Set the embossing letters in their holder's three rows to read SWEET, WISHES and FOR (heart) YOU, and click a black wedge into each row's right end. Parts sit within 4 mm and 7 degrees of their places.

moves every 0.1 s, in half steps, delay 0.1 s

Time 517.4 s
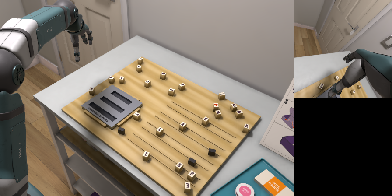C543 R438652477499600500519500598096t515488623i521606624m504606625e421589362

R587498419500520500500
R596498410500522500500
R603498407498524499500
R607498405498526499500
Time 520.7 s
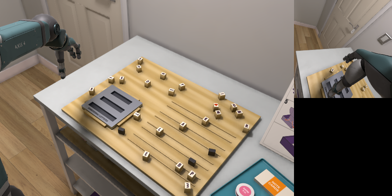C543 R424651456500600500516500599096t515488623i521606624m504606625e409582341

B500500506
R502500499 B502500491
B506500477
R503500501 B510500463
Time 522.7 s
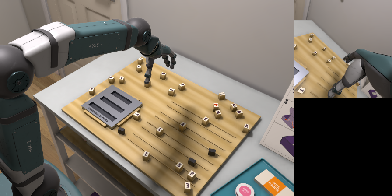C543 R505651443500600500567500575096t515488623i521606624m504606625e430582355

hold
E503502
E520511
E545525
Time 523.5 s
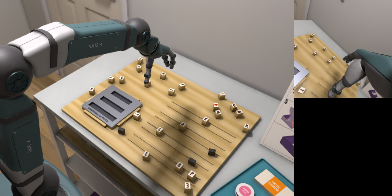C543 R505651443500600500567500575096t515488623i521606624m504606625e430582355

hold
hold
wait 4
Ri499500500m500490500
Ri497500500m500466493
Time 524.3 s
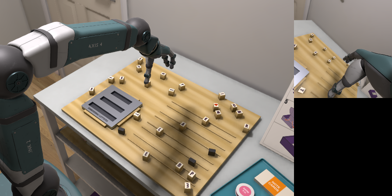C543 R505651443500600500567500575096t515488623i521606624m504606625e430582355

Ri495500500m501445471
Ri495500500m502450457
Rm502471460
hold
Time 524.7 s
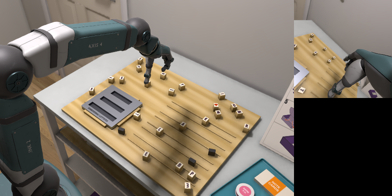C543 R505651443500600500567500575074t515488623i516605624m505548592e430582355

hold
Rm500499495
Rm500500496
hold
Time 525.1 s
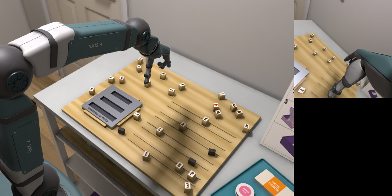C543 R505651443500600500567500575072t515488623i515605624m506543576e430582355

hold
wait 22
Re501492501
hold
R500502500e503486503
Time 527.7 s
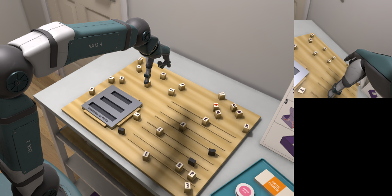C543 R505651443500600500567500575072t515488623i515605624m506544574e431581355

Re503482503
Re504478504
Re504478504
Re504476504
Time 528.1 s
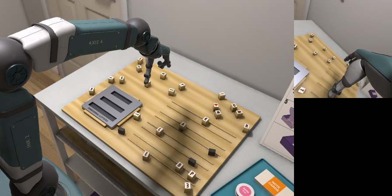C543 R505651443500600500567500575072t515488623i515605624m506544574e431577356

Re505474506
Re507472507
Re507470507
R500502500e508468509
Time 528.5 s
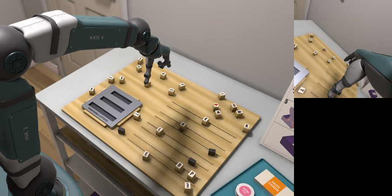C543 R505651444500600500567500575072t515488623i515605624m506544574e433571357

Re509466510
Re509464510
Re511464512
Re511462512
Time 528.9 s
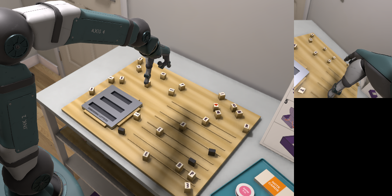C543 R505652444500600500567500575072t515488623i515605624m506544574e435563359

Re512462513
Re514462515
Re514462515
Re515464516
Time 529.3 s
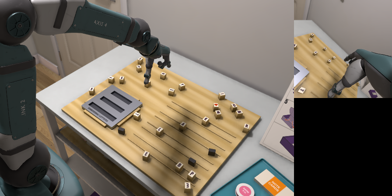C543 R505652444500600500567500575072t515488623i515605624m506544574e437555363

Re515466516
Re515466516
Re516466518
Re516466518
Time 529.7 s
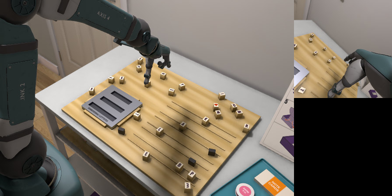C543 R505652444500600500567500575072t515488623i515605624m506544574e441547366

Re518466519
Re519466521
Re519468521
Re519470521
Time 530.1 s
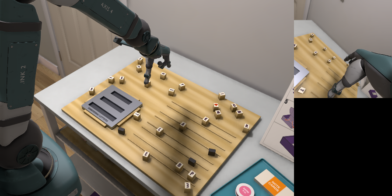C543 R505652444500600500567500575072t515488623i515605624m506544574e445540371

Re519470521
Re519470521
Re520472522
Re520474522
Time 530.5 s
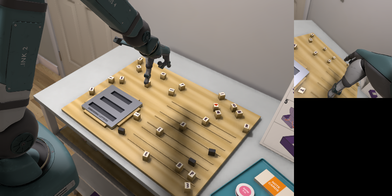C543 R505652444500600500567500575072t515488623i515605624m506544574e449534375

Re520474522
Re520474522
Re520476522
Re520476522
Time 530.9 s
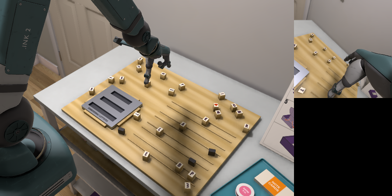C543 R505652444500600500567500575072t515488623i515605624m506544574e453528380

Re519480521
R500498500e515482516
Re512486513
Re511488512
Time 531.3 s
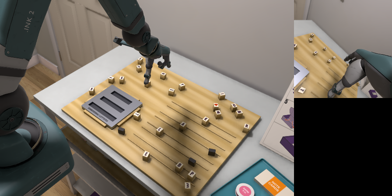C543 R505652444500600500567500575072t515488623i515605624m506544574e457525384

Re509490510
Re508492509
hold
Re504494504
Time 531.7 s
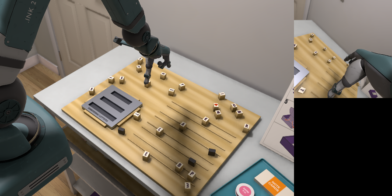C543 R505652444500600500567500575072t515488623i515605624m506544574e459523386

hold
R500498500e504494504
hold
hold
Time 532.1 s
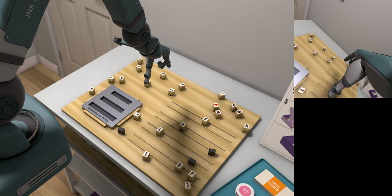C543 R505651444500600500567500575072t515488623i515605624m506544574e459522387

hold
hold
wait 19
Rt500505502i500490502
Rt500512502i500483502
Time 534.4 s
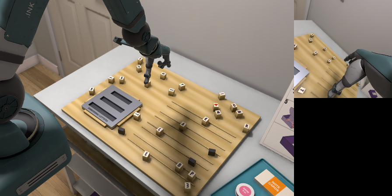C543 R505651444500600500567500575070t515488623i515604624m506544574e459522387

Rt500511501i500484501
Rt500512500i500489500
Rt500509500i500489500
Rt500511500i500488500
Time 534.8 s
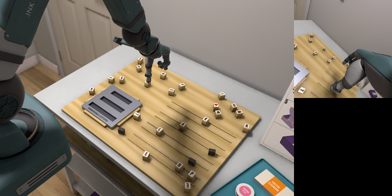C543 R505651444500600500567500575046t515503625i515585626m506544574e459522387

Rt500512500i500489500
Rt500510500i500489500
Rt500509500i500495500
Rt500509500i500495500
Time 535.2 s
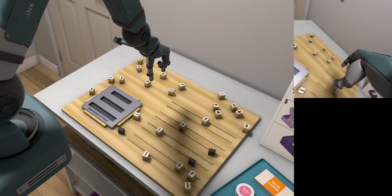C543 R505651444500600500567500575028t515515625i515572626m506544574e459522387

Rt500499500
Rt501506499i501489498m500500499
Rt500504500i500499500m500500501
Rt500509499i500494499m500500499
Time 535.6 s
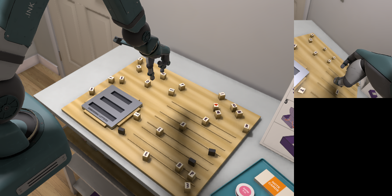C543 R505651444500600500567500575019t516521624i516565625m506543574e459522387

R499502501t500516497i501489497m500500497
R492508510500496500500t499501500i499503500m500501500
R482516525497492500500m500500501
R462536554496482501500
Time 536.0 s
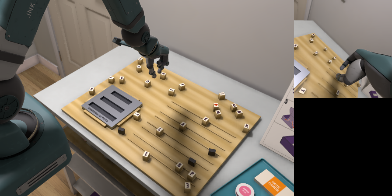C543 R503653446500600499564501577013t515527624i516566625m506544573e459523389

R443554580493474501500
R432564592492470500500
R431564593492470500500
R428564593493470498500
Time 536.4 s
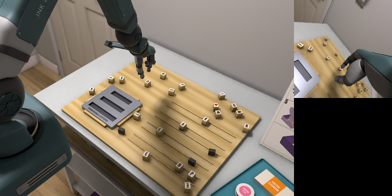C543 R490666464500600493547506588017t514524624i515569625m506544574e458534404

R428562593493470498500
R429562595493472498500t501500500
R429564595494474500500
R432564586494476500500
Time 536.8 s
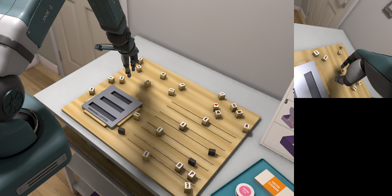C543 R476680483503599487527512595018t515524624i515569625m506544574e452550418

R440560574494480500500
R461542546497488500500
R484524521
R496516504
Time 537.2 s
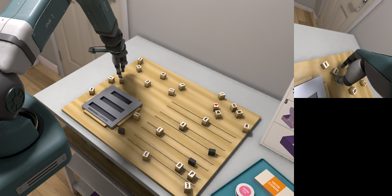C543 R468689494505599484518515597018t515524624i515569625m506544574e448561425

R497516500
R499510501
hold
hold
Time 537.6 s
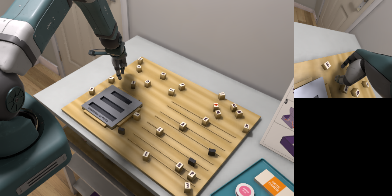C543 R467692494505599485518514597018t515524624i515569625m506544574e448563425

hold
hold
R500486500
R501474499
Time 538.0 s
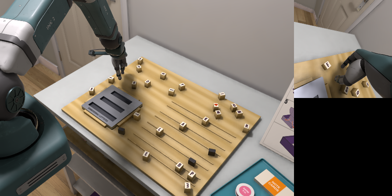C543 R467691494505599485518514597018t515524624i515569625m506544574e448562425

R504476496
R512484492
R536492480500502497500
R558496469499504496500
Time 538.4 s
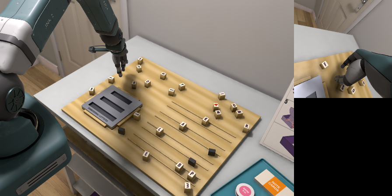C543 R471687492506599485519514597018t515524624i515569625m506544574e450558423

R560506464499504496500
R548514470500504497500
R528516483
R513512493
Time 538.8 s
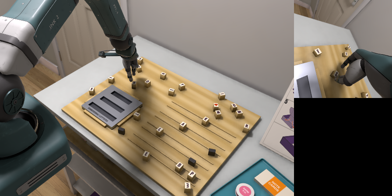C543 R481689486507598484522514597018t515524624i515569625m506544574e455559421

R504512499500500500500
R501516499
R500512500
hold
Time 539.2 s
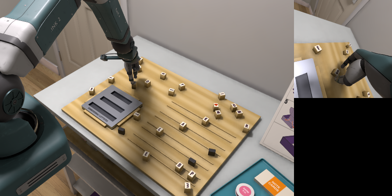C543 R481692486508598484522514596018t515524624i515569625m506544574e456561422

hold
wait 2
R500506500
R500514500
R500520500
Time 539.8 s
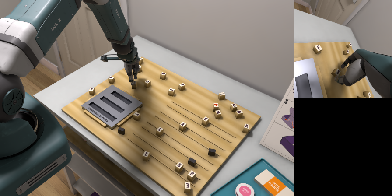C543 R481693486508598484522514597018t515524624i515569625m506544574e456563422

R500522500
R500518500
R500510500
hold
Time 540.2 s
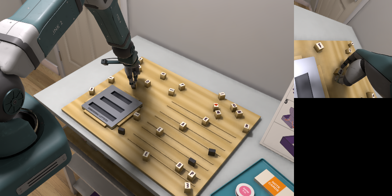C543 R481697486508598484522514597018t515524624i515569625m506544574e456566423

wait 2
Rt500505500i500496500
hold
Rt500505500i500496500
Rt500504500i500496500
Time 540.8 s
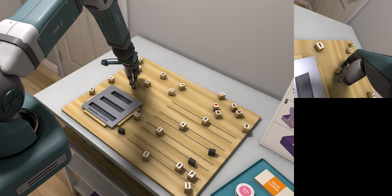C543 R481697486508598484522514597012t515528624i515566625m506544574e456566423

Rt500504500i500496500
Ri500495500
Rt500502499i500497499
Rt500503499m500500497
R501492499t500506499i501495499
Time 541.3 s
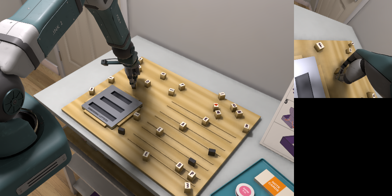C543 R481697486508598484522514597009t515530625i515564626m506544574e456566423

R500476500t500506499m500500497
R499458499500502500500m500500497
R496446496500504503500
R486450488500512508500
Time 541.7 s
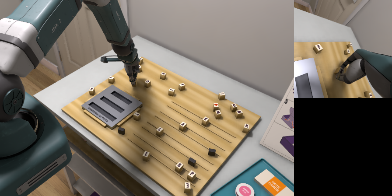C543 R481691485507598484523514596008t515531625i515564626m506544570e455559421

R474464478501524516500
R455480460502542526500
R433490439501562537500
R433500439501560534500
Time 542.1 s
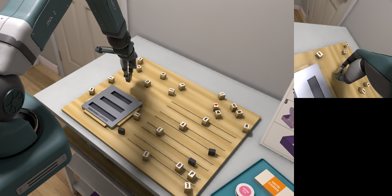C543 R473684479489598486543518588008t515531625i515564626m506544569e452550418

R455512460499540523500
R478522482499520511500
R492528494500508506500
R496526498
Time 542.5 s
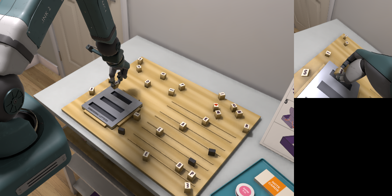C543 R464687471471595492562525574008t515531625i515564626m506544569e451550419

R499522499
R500516500
R501508501500500500500
hold
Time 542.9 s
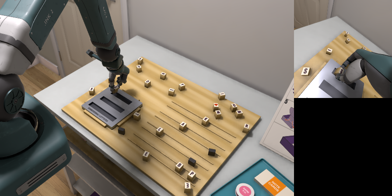C543 R463691471471595492562525574008t515531625i515564626m506544569e451553420

hold
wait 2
R499500499503502500500
R497504497506504500500
R499508501
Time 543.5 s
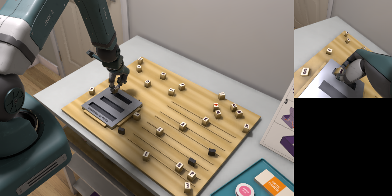C543 R463691471471595493563525574008t515531625i515564626m506544569e451553420

R501510504503500500500
R500510500512500495500
R497510494522502494500
R496510493522502494500
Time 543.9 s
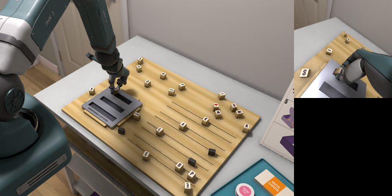C543 R463693472473596500564518575008t515531625i515564626m506544569e452555421

R494510497514500495500
R494506500509500498500
R494502503
R493502504
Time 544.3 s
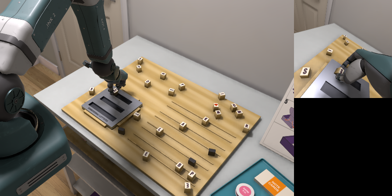C543 R462695472475597509565509576008t515531625i515564626m506544569e451557422

R493504507
R496502504500500500500
hold
Rt501505499m500500499
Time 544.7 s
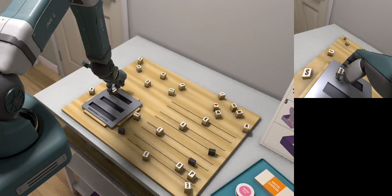C543 R461695472475596509565509576008t515531625i515564626m506544569e451558422

R499500501
Rt501503499i500496499
Rt500501500i500499500
Rt500499500i500501500m500500501
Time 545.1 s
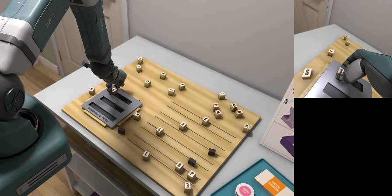C543 R461695473475596509565509576009t516530625i515564626m506544568e451558423

Rt499497500i500503500
Rt500495500i500505500
Rt500494500i500506500m500500502
Ri500504500m500500502
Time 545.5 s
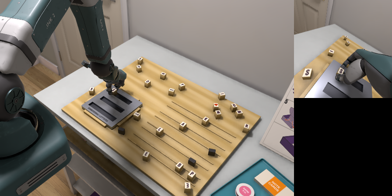C543 R461695473475596509565509576014t515527625i515568626m506544569e451558423

Rt500498500m500500502
Ri500501499m500500502
Ri500500499m500500502
R500498500m500500502
R500480500m500500502
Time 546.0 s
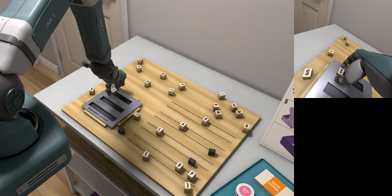C543 R461695473475596509565509576018t515524625i515570625m506544573e451558422

R501460499
R506458497500502500500
R514468495500504500500
R533480492500506500500
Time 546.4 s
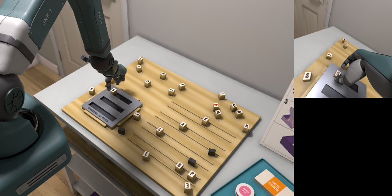C543 R462688472475596510566509575018t515524625i515570625m506544574e450551419

R554486485500512500500
R586494476500518500500
R612498468499522499500
R623500466499524499500
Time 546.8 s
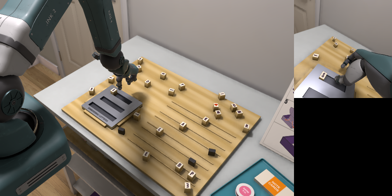C543 R479686468477596513574509566018t515524625i515570625m506544574e459550415

R626502463499526499500
R629502463499524499500
R629500463499524499500
R628500462499522499500
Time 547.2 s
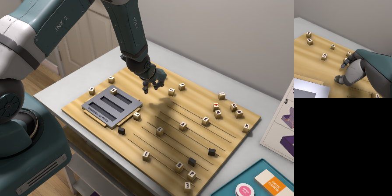C543 R506686461480597516585509551018t515524625i515570625m506544574e472552408

R626500463499522499500
R626502463499520499500
R628500462500520497500
R628500462500520497500
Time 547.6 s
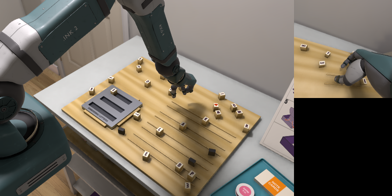C543 R533686453483597518592509538018t515524625i515570625m506544574e483558400

R626500463499518499500
R625502462499516499500
R623502463499516499500
R623500463500514497500
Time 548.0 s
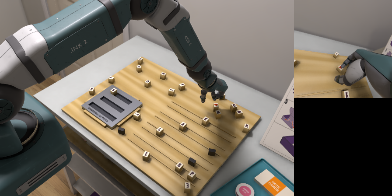C543 R560687446485597519596510525018t515524625i515570625m506544574e493567393

R619502464500514497500
R590508471499510499500
R555512483500506500500
R527512491
